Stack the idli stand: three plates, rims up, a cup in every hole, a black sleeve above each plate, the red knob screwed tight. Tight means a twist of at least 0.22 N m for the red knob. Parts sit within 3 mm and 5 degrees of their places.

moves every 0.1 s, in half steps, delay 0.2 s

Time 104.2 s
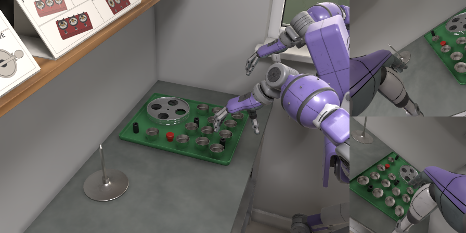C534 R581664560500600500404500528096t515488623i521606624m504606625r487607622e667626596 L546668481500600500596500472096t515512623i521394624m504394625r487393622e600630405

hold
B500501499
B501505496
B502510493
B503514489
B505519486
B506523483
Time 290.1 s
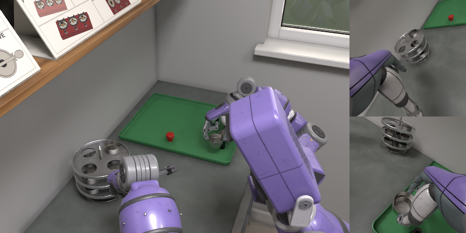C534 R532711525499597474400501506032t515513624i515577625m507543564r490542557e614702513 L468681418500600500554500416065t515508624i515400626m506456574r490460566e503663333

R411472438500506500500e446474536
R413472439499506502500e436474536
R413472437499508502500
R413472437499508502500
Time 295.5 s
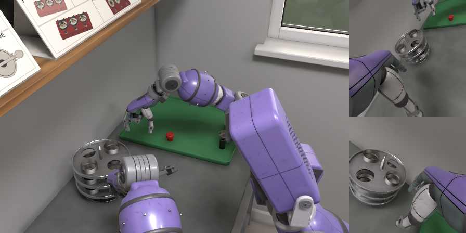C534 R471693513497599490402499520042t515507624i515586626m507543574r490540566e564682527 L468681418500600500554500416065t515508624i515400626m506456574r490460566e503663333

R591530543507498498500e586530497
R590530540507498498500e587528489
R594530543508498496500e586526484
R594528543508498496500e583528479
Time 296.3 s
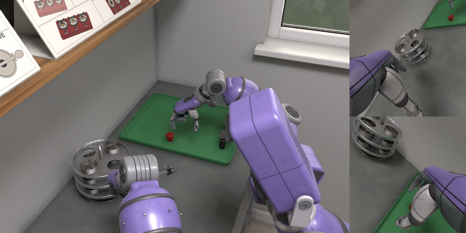C534 R511706533500600502401499517042t515507624i515586626m507543574r490540566e602694521 L468681418500600500554500416065t515508624i515400626m506456574r490460566e503663333

R591528543508498499500e563526458
R594530543507498498500e557530456
R588528541507500498500e548526459
R580526537508500496500e544520461
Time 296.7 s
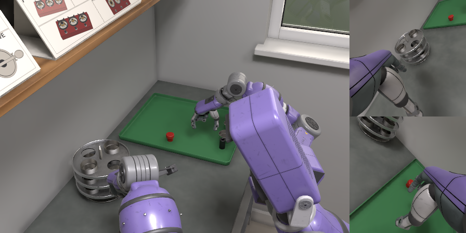C534 R531712542501600509401499515042t515507624i515586626m507543574r490540566e616701512 L468681418500600500554500416065t515508624i515400626m506456574r490460566e503663333

R563520529e531514471
R545514520504498498500
R524508511
hold
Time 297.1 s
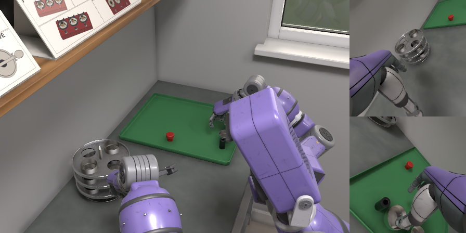C534 R547717550502599513401500514042t515507624i515586626m507543574r490540566e623705506 L468681418500600500554500416065t515508624i515400626m506456574r490460566e503663333

hold
R502514501
R505530504
R503536502
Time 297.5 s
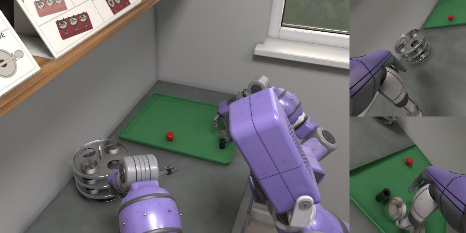C534 R548718551502599514401500514042t515507624i515586626m507543574r490540566e623705505 L468681418500600500554500416065t515508624i515400626m506456574r490460566e503663333

R502534501t500502500i500498500
R500530500t500508500i500493500
R500526500t500511500i500489500e501516493
R500514500t500511500i500489500
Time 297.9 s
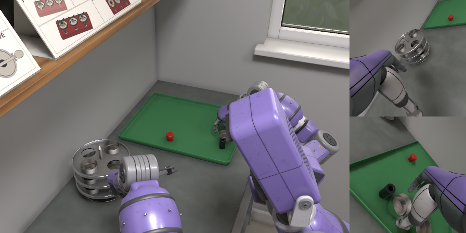C534 R549725551502599514401500514041t515508624i515585626m507543574r490540566e625708503 L468681418500600500554500416065t515508624i515400626m506456574r490460566e503663333

Rt500504500i500499500
Rt501501499i501496499
Rt501506499i501491499m500500498r500500498
Rt501509499i501487498m500500497r500500497
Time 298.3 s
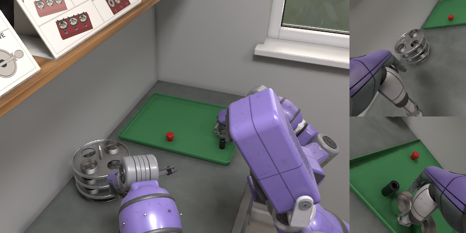C534 R549728551502599514401500514032t514515625i514579626m507543574r490540566e625709502 L468681418500600500554500416065t515508624i515400626m506456574r490460566e503663333

Ri501489499m500500497
Rt500513499i501488499m500500497r500500497
Rm500500497r500500497
R500496500m500500497
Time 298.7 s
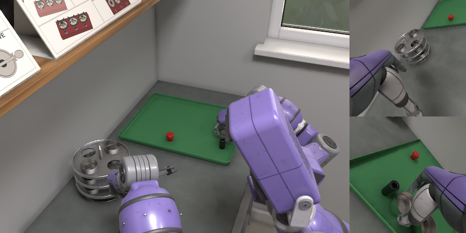C534 R549728551502599514401500514031t515514624i515577625m507543571r490541563e625709502 L468681418500600500554500416065t515508624i515400626m506456574r490460566e503663333

R500478500m500500497r500501497
R498456499
R488434493500498500500i502487498m500500497r500501497e486470525
R474420482500494500500e477468533
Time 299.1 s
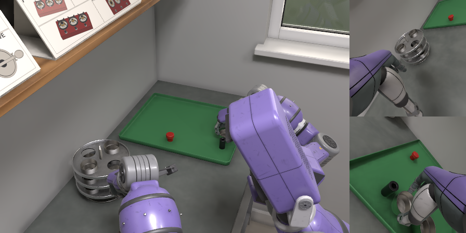C534 R549725551502599514401500514031t515515624i515578626m507543567r490541559e624707503 L468681418500600500554500416065t515508624i515400626m506456574r490460566e503663333

R447436464500484500500e469472537
R424456448500476500500m500501498r500501499e458476541
R414472441500474500500e454478540
R411476438500474500500e448478541
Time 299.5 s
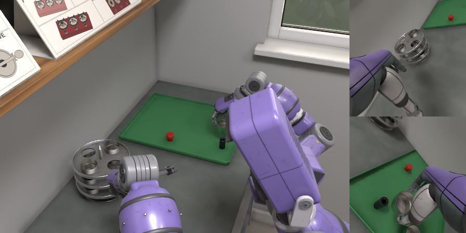C534 R541710546501599514400500506031t515514624i515577626m507543565r490542557e618701511 L468681418500600500554500416065t515508624i515400626m506456574r490460566e503663333

R412478441500474500500e440474542
R410476440500474500500e432472541
R414476441499474502500e432476535
R411476438499474502500e424472535
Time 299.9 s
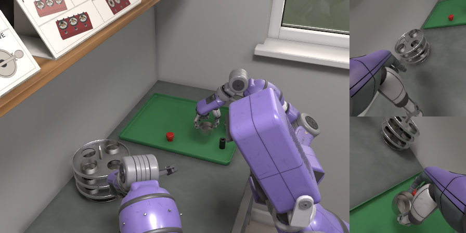C534 R522705532499599514401501487031t515514624i515577626m507544563r490543556e605695520 L468681418500600500554500416065t515508624i515400626m506456574r490460566e503663333

R413478439500474500500t502512498m500501499e418470530
R414478441500474500500e415474525
R412474441499474502500e411472519
R412478441499476502500
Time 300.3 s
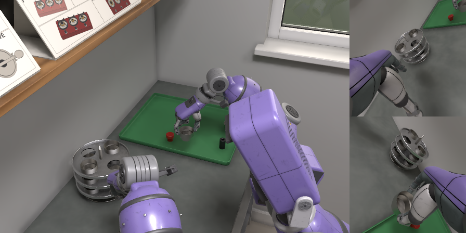C534 R503700519496599514405501468032t515514624i515577626m507545563r490543556e587689526 L468681418500600500554500416065t515508624i515400626m506456574r490460566e503663333

R413478439500476500500
R413476439500474500500
R413478442500474503500
R412478441500474503500
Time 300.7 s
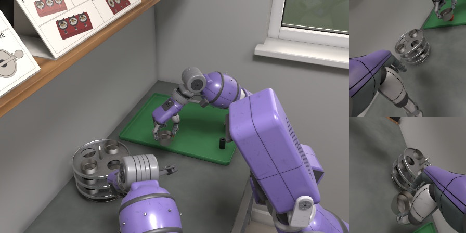C534 R484695506494599512413501451032t516514624i515577626m507545563r490543556e566683527 L468681418500600500554500416065t515508624i515400626m506456574r490460566e503663333

R413482439499478502500
R413486439500480500500e407472470
R414490441e415472466
R419492444e424474464
